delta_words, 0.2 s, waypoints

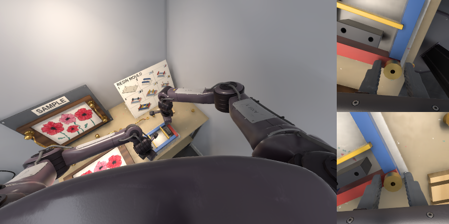R -15 731 364, 0 100 1, -29 -1 96, 34. L -116 729 135, 1 100 0, 78 0 -63, 34. Base. Camera 791, 0 86 52, 100 0 0

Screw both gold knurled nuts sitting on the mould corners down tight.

R right 0 ccw 26 close 34 L down 1 ccw 25 close 34 B500500500
